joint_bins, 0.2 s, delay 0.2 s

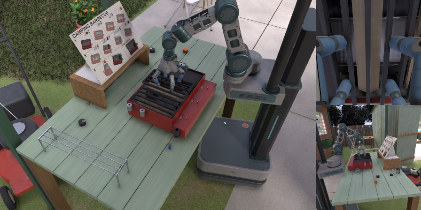R joints -63 55 14 117 0 49 -18, 471 193 159, 0 0 -100, 90 43 0, 96, tips 0 -58 157, 56 0 157, 0 57 157, -58 0 157. Torso joints 583. Base. Camera 293 1326 1167, 14 -68 -72, -98 -20 -1

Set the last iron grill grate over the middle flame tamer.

130 127 135 128 126 125 128 130 128 128 128 128 128 128 128 128 128 128 128 128 128 128 128 128
